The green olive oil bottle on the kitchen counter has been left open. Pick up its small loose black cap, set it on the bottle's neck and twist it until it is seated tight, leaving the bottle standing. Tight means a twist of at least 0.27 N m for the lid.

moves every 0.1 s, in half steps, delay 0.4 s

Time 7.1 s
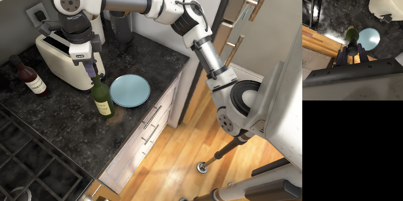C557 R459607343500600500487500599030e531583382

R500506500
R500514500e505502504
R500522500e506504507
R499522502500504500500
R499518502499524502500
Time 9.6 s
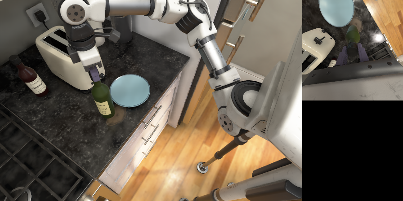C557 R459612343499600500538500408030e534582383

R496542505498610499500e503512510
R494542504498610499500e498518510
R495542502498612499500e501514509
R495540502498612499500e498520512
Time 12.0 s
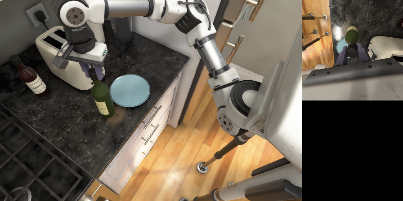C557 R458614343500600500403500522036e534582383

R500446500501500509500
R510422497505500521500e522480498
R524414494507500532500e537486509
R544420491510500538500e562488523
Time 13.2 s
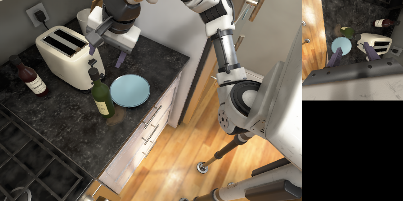C557 R473590340461592509411460521066e553577388

hold
hold
hold
hold
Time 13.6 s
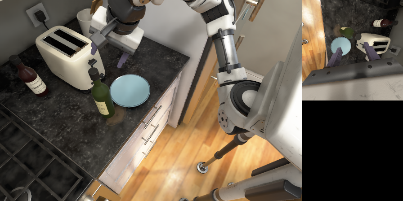C557 R473590339460591510411459521066e555577389

hold
hold
hold
hold
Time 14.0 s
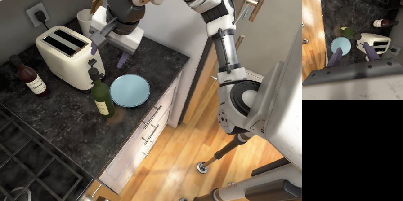C557 R473590339460591510411459521066e555577389

hold
hold
hold
hold
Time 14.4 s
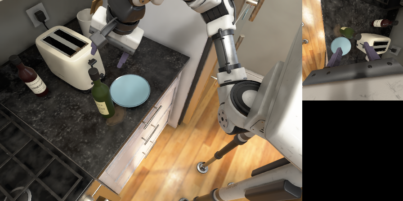C557 R473590339460591510411459521066e555577389

done
